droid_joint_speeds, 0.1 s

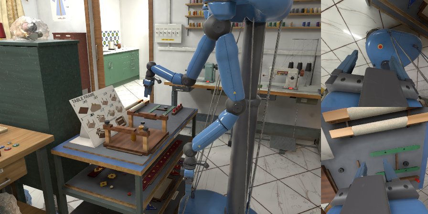R joints 27 18 90 0 -97 -14, 529 -442 951, 17 -8 -98, -23 -97 4, 49. L joints 1 -23 69 0 -46 -1, 176 216 623, 0 0 -100, 0 -100 0, 94. Torso joints 777. Base. Camera 154 1357 1436, 14 -94 -30, -99 -15 0

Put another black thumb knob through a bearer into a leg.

[0.62, -0.10, -0.01, 0.17, 0.23, -0.24, 0.48, 0.00, 0.00, 0.00, 0.00, 0.00, 0.00, 0.00, 0.000, 0.000, 0.000, 0.00]
